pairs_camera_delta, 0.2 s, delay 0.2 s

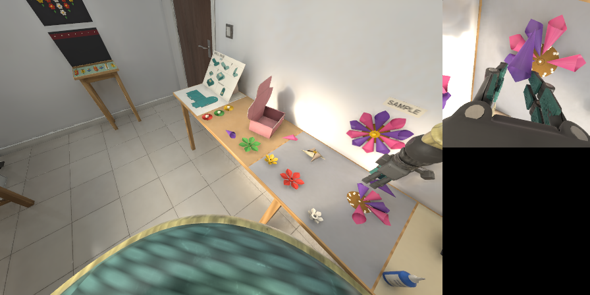R 646 130 620, 17 55 82, -79 57 -22, 45. Base. Camera 1449, 0 -67 -75

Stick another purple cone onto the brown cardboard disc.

position x=-77 y=+6 z=+44 rotation rx=-0.5 ry=-0.9 rz=-0.3 grip=-2 | base forward=+0 left=+0 turn_left=+0.0
